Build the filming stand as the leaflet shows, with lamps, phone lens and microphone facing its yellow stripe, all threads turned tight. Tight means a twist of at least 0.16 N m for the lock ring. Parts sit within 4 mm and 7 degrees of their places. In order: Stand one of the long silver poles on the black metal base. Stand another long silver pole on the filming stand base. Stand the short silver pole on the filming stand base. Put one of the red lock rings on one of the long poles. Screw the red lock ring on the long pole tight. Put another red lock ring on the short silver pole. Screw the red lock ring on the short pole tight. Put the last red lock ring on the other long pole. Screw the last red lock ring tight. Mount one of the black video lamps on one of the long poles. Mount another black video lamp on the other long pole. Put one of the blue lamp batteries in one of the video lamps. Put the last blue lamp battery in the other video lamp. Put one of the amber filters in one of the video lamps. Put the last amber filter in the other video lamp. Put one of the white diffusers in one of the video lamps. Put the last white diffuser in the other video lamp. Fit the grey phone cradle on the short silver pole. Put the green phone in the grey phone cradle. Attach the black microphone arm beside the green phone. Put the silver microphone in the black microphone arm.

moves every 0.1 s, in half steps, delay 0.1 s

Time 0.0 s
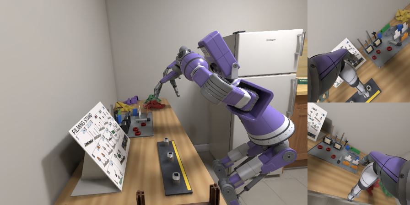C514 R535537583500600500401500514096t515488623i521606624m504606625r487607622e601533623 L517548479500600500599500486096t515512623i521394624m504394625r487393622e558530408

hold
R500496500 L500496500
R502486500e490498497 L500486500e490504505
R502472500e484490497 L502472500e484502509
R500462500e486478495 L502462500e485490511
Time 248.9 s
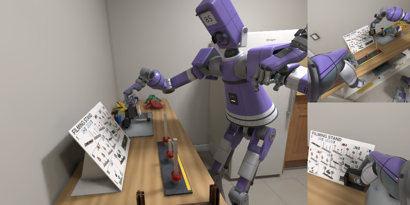C514 R466560475501591458400500497005t515534624i515563625m507544563r490542556e524549558 L596528393502597525600500494030t515484624i515422625m507457574r490460566e662542372

R558482398
R561482397e475506412
R559482401499498502500e479500412
R559480401e484498405
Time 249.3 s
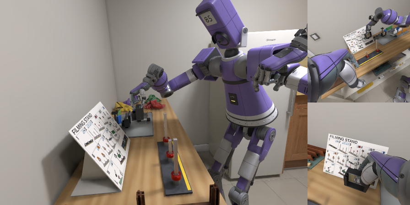C514 R478557453501591458400500497005t515534624i515563625m507544563r490542556e518552541 L596528393502597525600500494030t515484624i515422625m507457574r490460566e662542372

R560480399e490496397
R558482398e497490395
R561482397e502486393
R558482403e509482398
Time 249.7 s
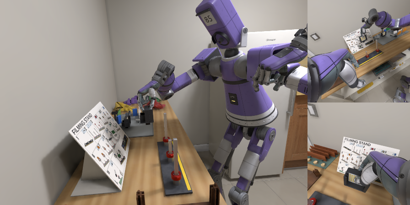C514 R491553432501591458400499497005t515534624i515563625m507544563r490542556e516551519 L596528393502597525600500494030t515484624i515422625m507457574r490460566e662542372

R559482401e510472400
R560480399499500502500e503444413
R561480397e497418421
R557480400e502408425
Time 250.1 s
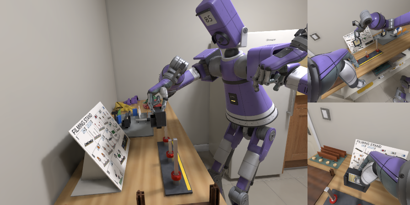C514 R503549410500591458400498497005t515534624i515563625m507544563r490542556e517544499 L596528393502597525600500494030t515484624i515422625m507457574r490460566e662542372

R556482404500498500500e513414424
R552486413e525430428
R538504438e521454452
R517522473e509480482
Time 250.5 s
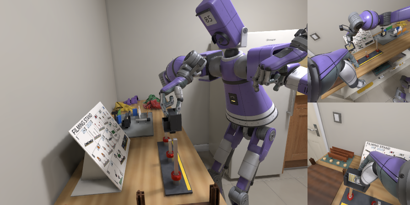C514 R515546390500591459400498496005t515534624i515563625m507544563r490542556e520526482 L596528393502597525600500494030t515484624i515422625m507457574r490460566e662542372

R503522493e501494498
R500508500
hold
hold
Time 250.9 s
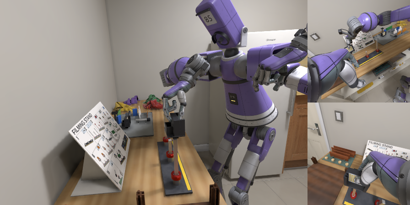C514 R516549388500591458400498496005t515534624i515563625m507544563r490542556e521523480 L596528393502597525600500494030t515484624i515422625m507457574r490460566e662542372

R498502499502502501500
R497504501e499488497
hold
hold
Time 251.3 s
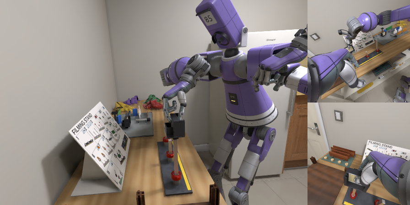C514 R516550388499591459400498497005t515534624i515563625m507544563r490542556e521523480 L596528393502597525600500494030t515484624i515422625m507457574r490460566e662542372

R500500500
hold
hold
R500502500
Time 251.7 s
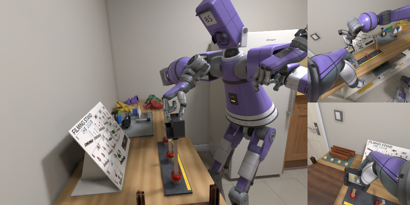C514 R516550388499591459400498497005t515534624i515563625m507544563r490542556e521522480 L596528393502597525600500494030t515484624i515422625m507457574r490460566e662542372

R500504500e497488501
R500506500e497484501
R500506500e497486501
R500508500
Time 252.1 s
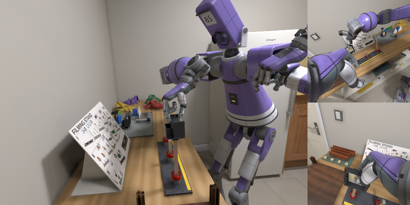C514 R516551388499591459400498497005t515534624i515563625m507544563r490542556e520521481 L596528393502597525600500494030t515484624i515422625m507457574r490460566e662542372

R499508502
R499508502
R500510500
R500510500
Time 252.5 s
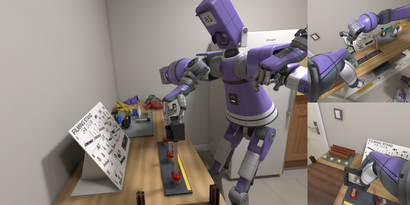C514 R516553388499591459400498497005t515534624i515563625m507544563r490542556e520521481 L596528393502597525600500494030t515484624i515422625m507457574r490460566e662542372

R500512500
R500512500
R502510501
R502506501
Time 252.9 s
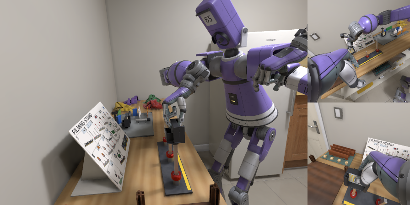C514 R516555388499591459400498497005t515534624i515563625m507544563r490542556e520522481 L596528393502597525600500494030t515484624i515422625m507457574r490460566e662542372

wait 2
Rt501509498i501491498m500501500r500501500
Rt500501500i500498500m500501500r500501500
Rt500499500i500501500m500499500r500499500
Rt500499500i500501500m500499500r500499500
Rt500498500i500502500
Rt500498500i500502500
Rt500497500i500503500
Rt500495500m500500503r500499503
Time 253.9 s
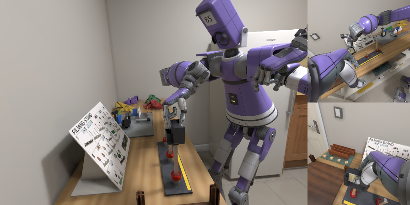C514 R516556388499591459400498497009t514531624i515566625m507544563r490542556e520523481 L596528393502597525600500494030t515484624i515422625m507457574r490460566e662542372

Ri500501500m500500506r500499505
Rm500500506r500499505
R500494500t501499500m500500506r500499506
R500480500m500500505r500499505
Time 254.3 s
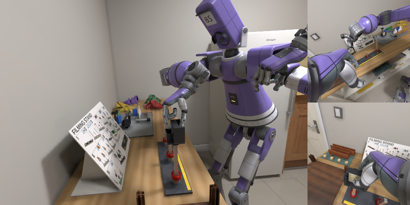C514 R516556388499591459400498497015t514526624i515568625m507543568r490541560e520523481 L596528393502597525600500494030t515484624i515422625m507457574r490460566e662542372

R500458500m500500504r500500504
R499432502e500458496
R494426515501496503500t500495500i500504500m499500502
R480456546506488507500t500490500i500510500
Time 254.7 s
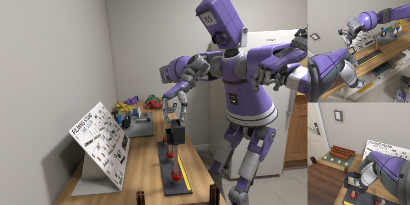C514 R516547389499591459400498497015t515526624i515568625m507543573r490540566e520518481 L596528393502597525600500494030t515484624i515422625m507457574r490460566e662542372

R461492575510478508500t500485500i500515500
R450518596511472509500t500483500i500517500e450510607
R447532606513470512500t500482500i500517500e454512624
R449536605513470512500t500483500i500517500e466514627
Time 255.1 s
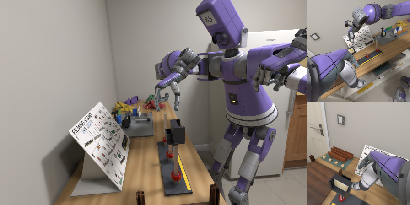C514 R509543403499593464402493483037t515512625i515583626m506543574r490540566e512516496 L596528393501597525600500494030t515484624i515422625m507457574r490460566e662542372

R450536603513470512500t500487500i500512500e477516627
R446536608513470512500e488514631
R449538607513470512500e500512629
R449534607513470512500e512508626
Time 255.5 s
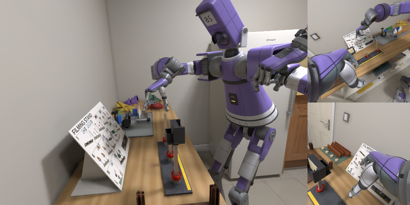C514 R498551426497596472409486461064t515493625i515600625m506543574r490540566e507519523 L596528393501597525600500494030t515484624i515422625m507457574r490460566e662542372

R449536607513470512500e522506621
R448536608513470512500e530504618
R449536607513470512500e537502607
R450536603513470512500e541498596
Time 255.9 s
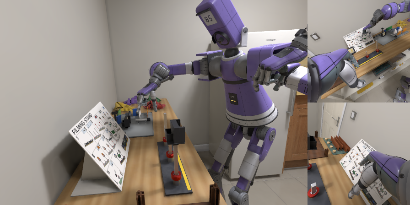C514 R487559449494598480422483440063t515493625i515599626m506543574r490540566e511520549 L596528393501597525600500494030t515484624i515422625m507457574r490460566e662542372

R449536607513470512500
R449536607513470512500
R448536608512470513500
R449536607512470513500
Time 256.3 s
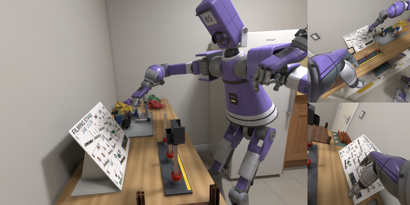C514 R476567472489599487438483423063t515493625i515599626m506543574r490540566e521520568 L596528393501597525600500494030t515484624i515422625m507457574r490460566e662542372

R449538607514468514500
R449536605514468512500
R449538607514470512500
R449536607512470513500
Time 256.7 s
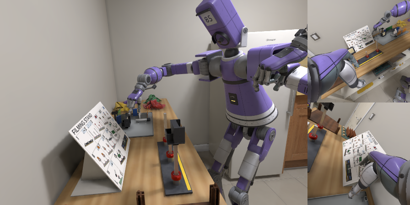C514 R465574495482598493459486410063t515493625i515599626m506543574r490540566e528520577 L596528393501597525600500494030t515484624i515422625m507457574r490460566e662542372

R450536607512468513500
R451536605513468512500
R449536605514468512500e493508491
R449538607514468514500e484512481
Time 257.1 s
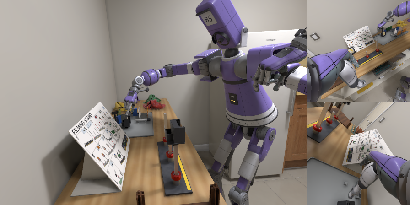C514 R454582518475597497480491402063t515493625i515599626m506543574r490540566e531522579 L596528393501597525600500494030t515484624i515422625m507457574r490460566e662542372

R453536595512472513500e480516475
R468540569509480510500
R481536542507488505500
R491518518
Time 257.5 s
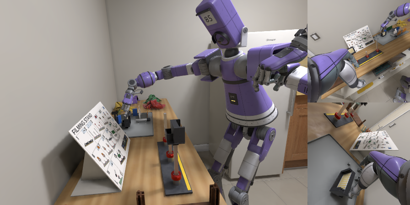C514 R445590537467594498501498400063t515493625i515599626m506543574r490540566e527526575 L596528393502597525600500494030t515484624i515422625m507457574r490460566e662542372

hold
hold
R501514498501500503500
R501528496503500503500
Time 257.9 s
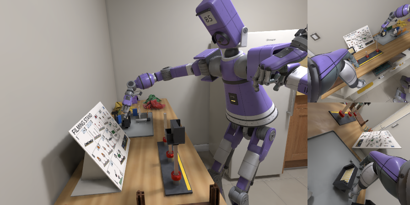C514 R444592539466594499503500400063t515493625i515599626m506543574r490540566e526527573 L596528393502597525600500494030t515484624i515422625m507457574r490460566e662542372

R501536496
R501532498
R500522500
hold
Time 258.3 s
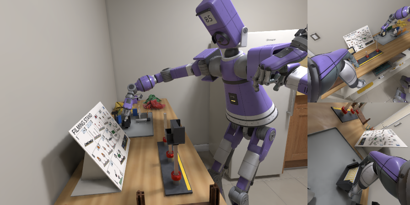C514 R444599539465594500503501400063t515493625i515599626m506543574r490540566e525530572 L596528393502597525600500494030t515484624i515422625m507457574r490460566e662542372

hold
Rt500502500i500500499
Rt500504500i500498500
hold
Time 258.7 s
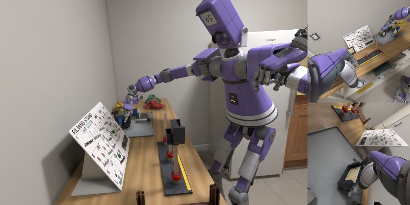C514 R444600539465594500503501400061t515494625i515598626m506543574r490540566e525530572 L596528393502597525600500494030t515484624i515422625m507457574r490460566e662542372

Ri500505499
Rt500504501i500501500m500500499
Rt500510502i500493501m501500497r500500497
Rt500516502i500486502
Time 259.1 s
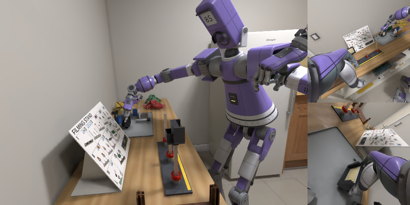C514 R444600539465594500503501400057t515498625i515597626m506543574r490540566e525530572 L596528393502597525600500494030t515484624i515422625m507457574r490460566e662542372

R500494500m500500497r500500497
R500486500t501514500m500500497r500500497
R500474500m500500497
R500468500i500490501m500500497r500500497
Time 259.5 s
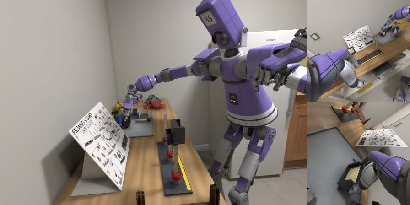C514 R444598539465594500503501400052t515501625i515593627m506543570r490540562e525529572 L596528393502597525600500494030t515484624i515422625m507457574r490460566e662542372

R500476500t500513501m500500497r500501497
hold
Rm500500497r500501497
hold
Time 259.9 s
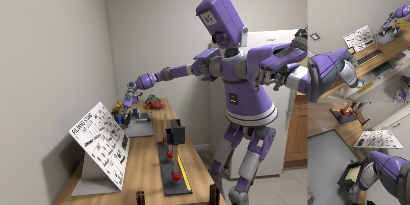C514 R444594539465594500503501400052t515501625i515593627m506543567r490541558e526528573 L596528393502597525600500494030t515484624i515422625m507457574r490460566e662542372

R503498497
R518488481m500501498r500501499
R534474464
R553458444
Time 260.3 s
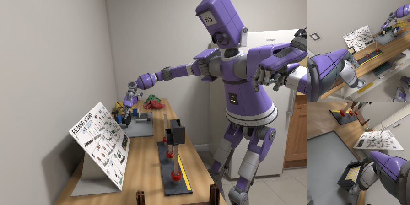C514 R446593536465594500503501400052t515501625i515593627m506544564r490542556e527527575 L596528393502597525600500494030t515484624i515422625m507457574r490460566e662542372

R565448429
R571442419
R571444419
R574442418498498499500
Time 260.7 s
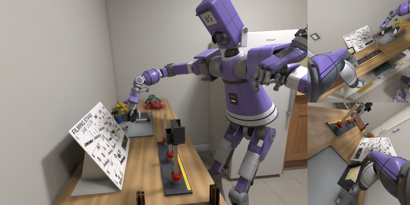C514 R460582521465594500502501400052t515501625i515593627m506544563r490543556e534521582 L596528393502597525600500494030t515484624i515422625m507457574r490460566e662542372

R573442420
R573444421500498500500
R572442417e493484497
R572444417e487488490
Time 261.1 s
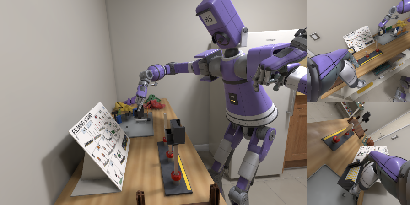C514 R475570504464593500503501400052t515501625i515593627m506544563r490543556e536518585 L596528393502597525600500494030t515484624i515422625m507457574r490460566e662542372

R571444419e479492483
R573446420
R571442419
R571444421500498500500
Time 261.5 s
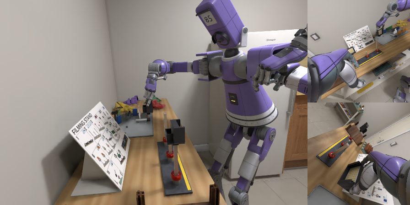C514 R490558487464593500503501400052t515501625i515593627m506544563r490543556e531516581 L596528393502597525600500494030t515484624i515422625m507457574r490460566e662542372

R571444421
R573444421
R569450424e451474429
R551478443e465480443
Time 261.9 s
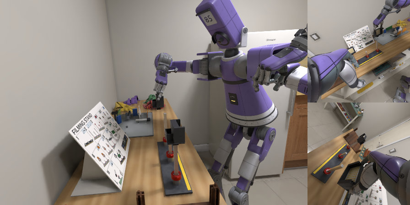C514 R505546470463593500504501400052t515501625i515593627m506544563r490543556e521514569 L596528393502597525600500494030t515484624i515422625m507457574r490460566e662542372

R535506462
R516524483
R504528495
R500520500
